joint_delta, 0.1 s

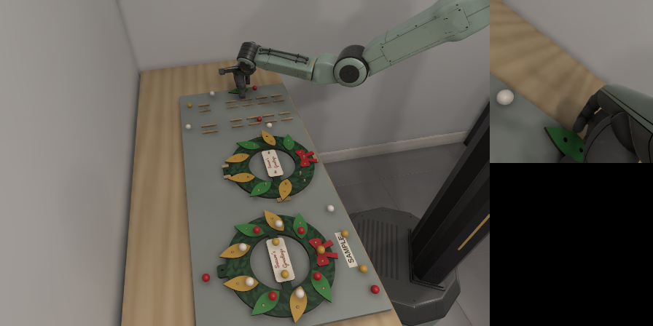R joints 7 42 50 -33 -71 61, 794 -178 873, 1 -2 -100, 46 -89 2, 23, tips 22 27 129, 22 86 130, 8 53 90, -14 48 80. Torso joints 688. Base. Camera 410 901 1636, 23 -65 -72, -95 -30 -3

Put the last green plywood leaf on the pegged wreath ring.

R500500499500501500499t500501500i500498500m500500500r500500500 B500500500
